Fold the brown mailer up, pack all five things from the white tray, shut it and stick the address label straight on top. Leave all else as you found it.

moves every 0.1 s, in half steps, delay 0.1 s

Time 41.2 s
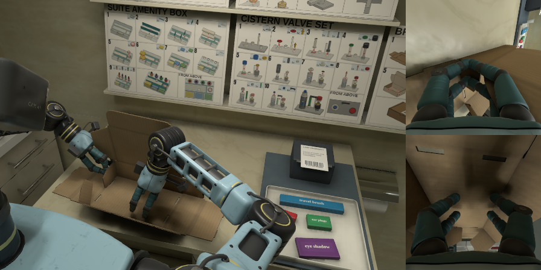C533 R468667417468594507477499403050t519470630i519536631m481535631r481466631e538628358 L440661447573566482561426473000t519498626i519490631m481489631r481496624e363602393

Rt499494501i500493500 L476496505t499485492i500534478m500533478r500483489
Rt499493501 L451494526t499488494i500529483m500528483r500487493e497500500
L430496548t500489494i500527484m500526485r500489493e514506505
Rt500492501i500493500 L424502556t500495497i500519490m500519490r500496498e526514512
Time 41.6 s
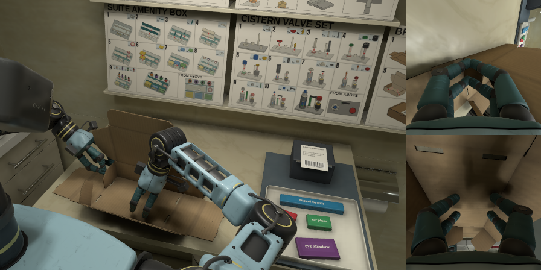C533 R468667417467594507476499403050t518469630i519536631m481535631r481466631e538628358 L435660448572567482561426473000t518500628i519491631m481489631r481497625e362603393

Ri500493500 L427508546t500509501i500503497m500504497r500511504
Rt500492501 L425506508t500518502i500491500m500493500r500521506
L416500469t500511502i500495501m500496500r500515506
Rt500491501 L414498448t500517502i500484502m500485501r500519503
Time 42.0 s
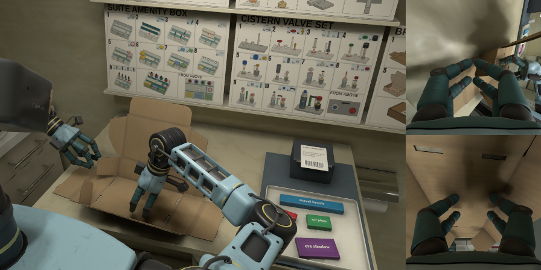C533 R468667417467594507477499403051t518468630i519535631m481535631r481466631e538628358 L422661454572567482561426472008t519512630i519488630m481488630r481510629e364605393

Ri500492500 L419498448498500499500t500511501i500488501
L435502467496500499500
Rt500492501 L452502485491502499500
L463504500490502500500r500502500
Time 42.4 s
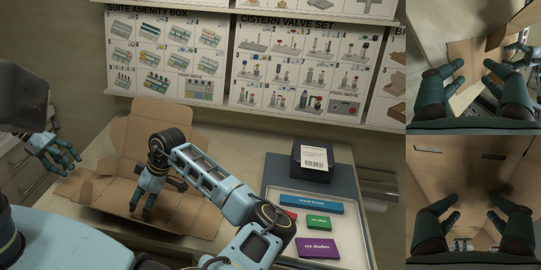C533 R468667417467594507477500403052t518466631i519535631m481535631r481466631e538628358 L408661446573566482561426473033t519525631i519476631m481475631r481524631e350603386

Rt501492502i500492501 L470506508489502502500
L469508512489500502500
Rt501492501 L472508512490500500500
Rt501491501 L481506509493500500500
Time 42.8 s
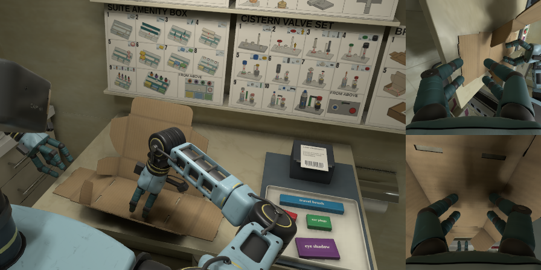C533 R468667417467594508477500403052t518466632i519535632m481535631r481466631e538628358 L402661447572565477561424478034t519525631i519475631m481475631r481525631e351604387

Ri500492500
hold
Rt501491500
Ri500492499
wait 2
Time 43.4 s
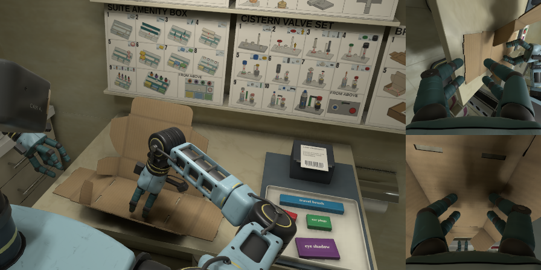C533 R468667417467594508477500403053t519465631i519534631m481535631r481466631e538628358 L400662447573564476561423479034t519525631i519475631m481475631r481525631e353606388

Rt500493500 L502500504
hold
Rt500494501 L502502504
hold
Rt500495501
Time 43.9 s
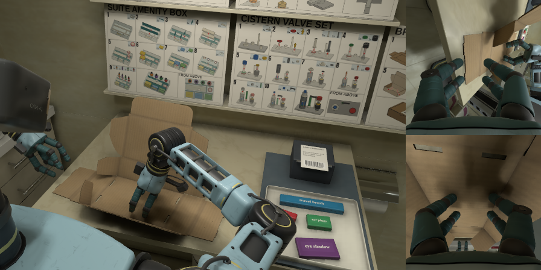C533 R468667417467594508477500403053t519464631i519534631m481535631r481466631e538628358 L400662448573564476561423479034t519525631i519475631m481475631r481525631e354606388

hold
Rt500495501
L508506499
L520518490500502500500
Rt500496501 L526526484500504500500
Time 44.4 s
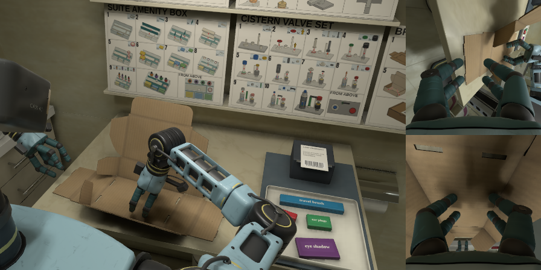C533 R468667417467594508476500403053t519465631i519534631m481535631r481466631e538628358 L401662447573564476561423479034t519525631i519475631m481475631r481525631e354606388

L525524486
L517516493
Ri500492500 L510508497
Rt500496501 L510506497e500496500
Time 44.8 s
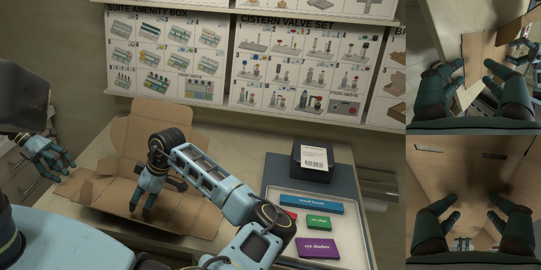C533 R468667417467594508476500403053t519465631i519534631m481535631r481466631e538628358 L405666445572564475561423478033t519525631i519476631m481476631r481525631e353607388

L516504495i500498500e500492503
Rt500497501 L522504494
L522504494m500497501
L519502494i500497501
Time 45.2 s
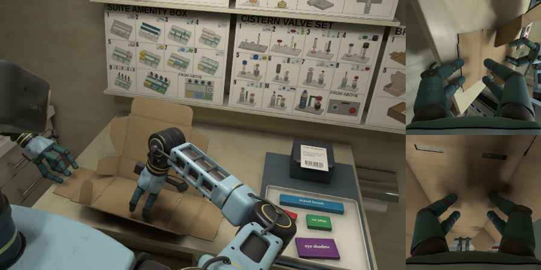C533 R468667417468594508476500403053t519465631i519534631m481535631r481466631e538628358 L406666444572565475561424478033t519525631i519476631m481476631r481525631e353606388

Lm500497501
Rt500497500 L515500496
L515490496
L518480496
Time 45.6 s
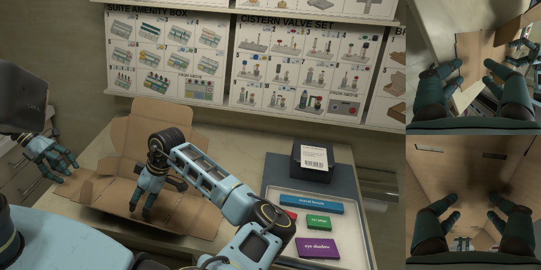C533 R468667417468594508476500403053t519465631i519534631m481535631r481466631e538628358 L407665444572565475561424478037t519525631i519472631m481473631r481525631e352605387

Rt500498501 L518470496i500502500
L522462494i500506500m500505500
L526458492i500509499m500508500
L535458489i500511499m500510499
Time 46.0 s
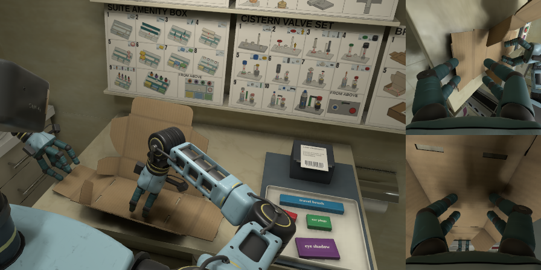C533 R468667417468594508477500403053t519465631i519535631m481535631r481466631e538628358 L408660444571566475562424478043t519525631i519466632m481467632r481525631e351603387

L545460486i500513498m500512499
Ri500491500 L557466480i500514498m500513499
L569474476i500513498m500512499
L572488476i500507499m500507500
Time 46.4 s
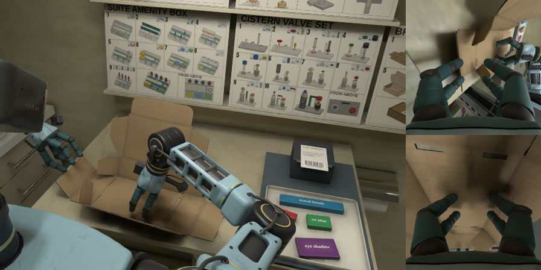C533 R468667417468594508477500403053t519465631i519534631m481535631r481466631e538628358 L414652442571566475562425478031t519525631i519478630m481478630r481525631e350599386

Rt500499500 L564496480m500500501
L548500485i500498501m500497501
L529500491i500496501m500495501
Lt500506500i500488502m500488501r500506500
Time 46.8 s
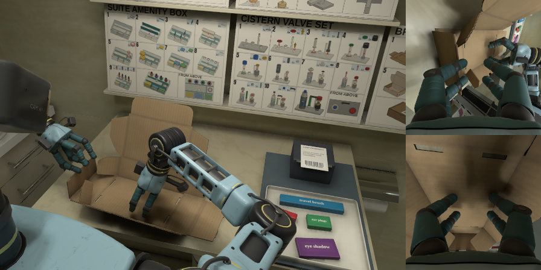C533 R468667417467594508476500403053t519465631i519534631m481535631r481466631e538628358 L424651438572565474561424478027t519525631i519482630m481481630r481525631e351599386

Li500488501m500489501
Rt500499501 L500500500m500491500
hold
Rt500500501
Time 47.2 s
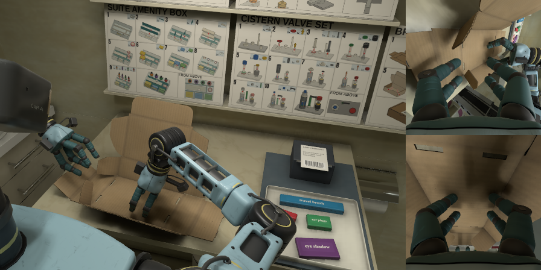C533 R468667417467594508476500403053t519465631i519534631m481535631r481466631e538628358 L425651438572564474561423478044t519531631i519470631m481470631r481530631e351599386

hold
L488498506
L461496516e498494499
L438496524500500503500t500497499i500504499m500504499r500496499
L426502528501500506500t500490498i500515497m500515497r500485497
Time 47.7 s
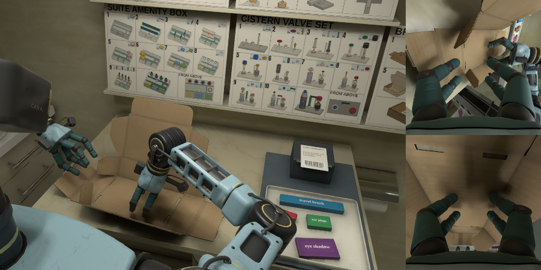C533 R468667417467594508476500403053t519465631i519534631m481535631r481466631e538628358 L422651439572564474561423478046t519531631i519469631m481469631r481531631e350599386

L422504530503500512500t500495499i500506499m500506499r500493499
L420498528506500522500t500488497i500516496m500516496r500483496
L435492525508500523500t500504501i500494502m500495502r500506502
L461492513r500508502
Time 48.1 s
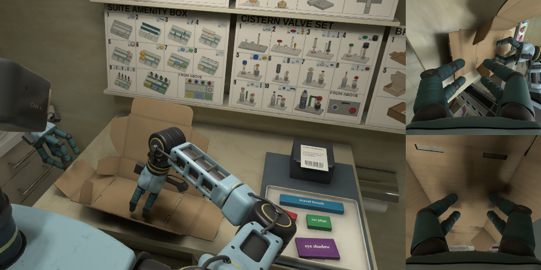C533 R468667417467594508476500403053t519466631i519534631m481535631r481466631e538628358 L409651444568569476565427477027t519523630i519480629m481479629r481520629e350598385

Lt500507502
hold
Lm500498500
Rt499500500
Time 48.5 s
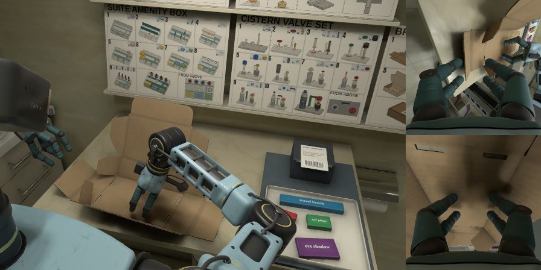C533 R468667417467594508476500403053t519465631i519534631m481535631r481466631e538628358 L403650445564574478570433475039t519528631i519473631m481473631r481527631e349596385

Ri500491499 L508520499505502494500
Rt500501500 L518554496513502482500
L530574490515502479500t500499500i500501500m500501500r500499500
Rt500501501 L541570485511500488500
L545550483508498503500t500495500i500506500m500505500r500495500
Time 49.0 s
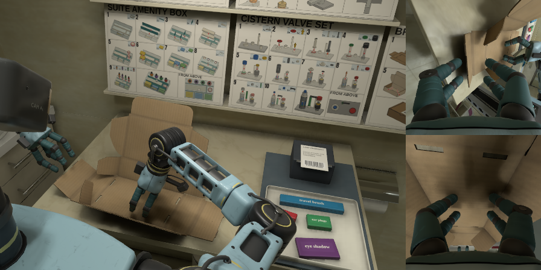C533 R468667417467594508476500403053t518466631i519535631m481535631r481466631e538628358 L406657445569570481564429471039t519528631i519472631m481472631r481528631e348600384

L543532485508498516500t500495500m500505500r500495500e501486498
L533516489509498519500t500495500i500506500m500505500r500495500
Ri500490500 L519506494507498515500t500495500i500506500m500505500r500495500
L510502497503498510500t500495500i500506500m500505500r500495500
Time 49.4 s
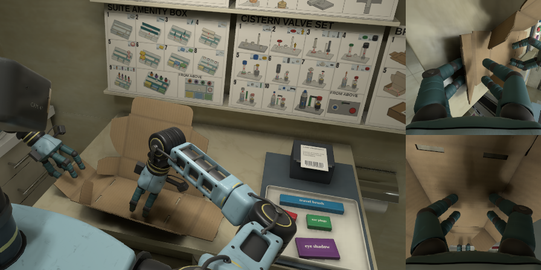C533 R468667417467594508476500403052t518466631i519534631m481535631r481466631e538628358 L413664442565574485568434468028t519522631i519478631m481477631r481523631e348600384

Rt501500501 Lt500495500i500506500m500505500r500495500
L503500500502500504500t500495500i500506500m500505500r500495500
Lt500495500i500500499m500505500r500495500
L503498500502500504500t500495500m500505500r500495500
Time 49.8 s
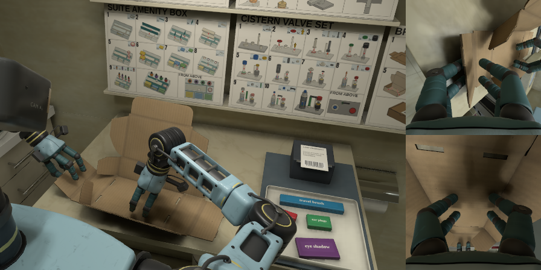C533 R468667417467594508477500403052t518466631i519534631m481535631r481466631e538628358 L414664442562577486571438468016t519516631i519484632m481483631r481517631e348599384

Lt500495500i500498500m500505500r500495500
L503498500500500503500t500495500m500505500r500495500
L503500500500500503500t500495500m500501500r500495500
Rt501500500 L504500501500500503500t500495500m500499500r500495500
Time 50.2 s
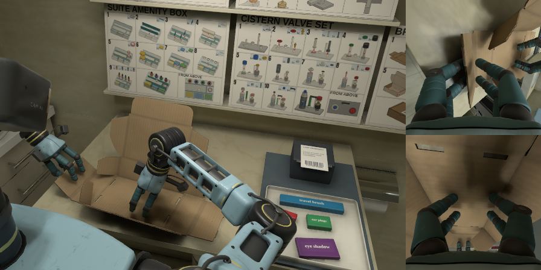C533 R468667417467594508477500403052t519466631i519534631m481535631r481466631e538628358 L414664442560579487572439467011t519510631i519482631m481488631r481511631e348598384

L504500501500498503500t500496500r500495500
L506498499501498506500t500498499i500504499m500505499r500497499
L506496499503498510500t500494497i500513496m500514495r500490495
Ri500491500 L510490497507498517500t500489494i500521492m500521491r500483491
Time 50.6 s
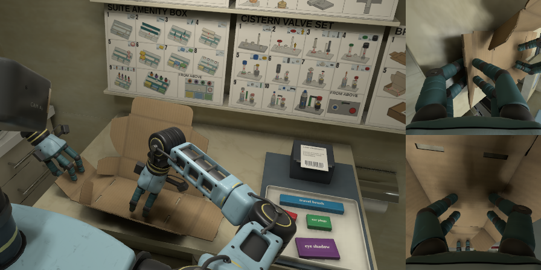C533 R468667417467594508477500403052t519466631i519534631m481535631r481466631e538628358 L414664442559580488574441467006t519505631i519483631m481487631r481506631e348598384

L514482495510498530500t500486492i500523489m500525487r500479487
Rt500501500 L519476494513496539500i500520490r500478487
L523474492515496543500t500488493m500523487e521460508
L526468492515494543500r500479487
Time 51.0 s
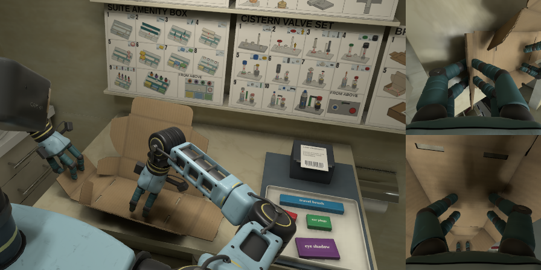C533 R468667417467594508477500403052t519466631i519534631m481535631r481466631e538628358 L416662441546588493582454465000t519502629i519489630m481491631r481505630e349593384

L530460490515494543500
L537454487515494543500
L542454486515496541500
L546456484515496538500
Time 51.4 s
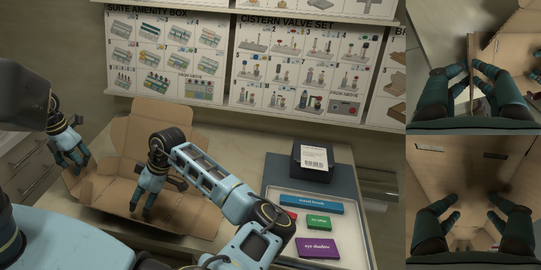C533 R468667417467594507477500403052t519466631i519534631m481535631r481466631e538628358 L420656439522598503592480465000t519503630i519489630m481491631r481504630e355584386

L550460482513494534500
L543468485510494527500
Rt500500501 L527480490i500517491r500480488
hold
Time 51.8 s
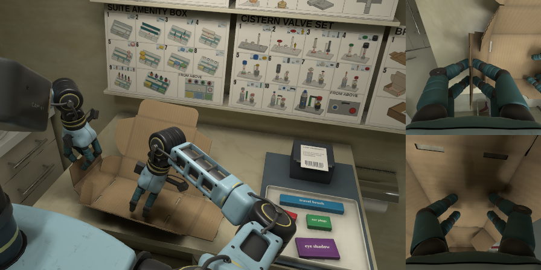C533 R468667417467594507477500403052t518466631i519534631m481535631r481466631e538628358 L427649437501599511594503466000t519504630i519490630m481491631r481504630e366576388

hold
Ri500491500
hold
Rt501500501 L512492497502498504500
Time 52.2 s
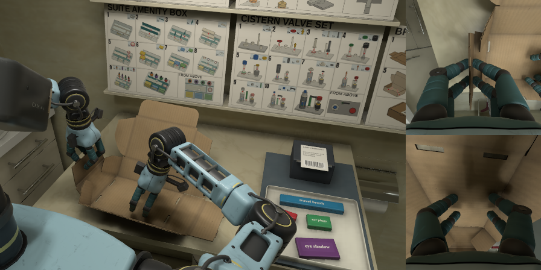C533 R468667417467594508477500403052t518466631i519534631m481535631r481466631e538628358 L428648436498599512594506467000t519504630i519490630m481491631r481504630e368575389

L531486491505498514500
L549482484508498520500e568470505
L560482479509496521500
L562486479509496521500
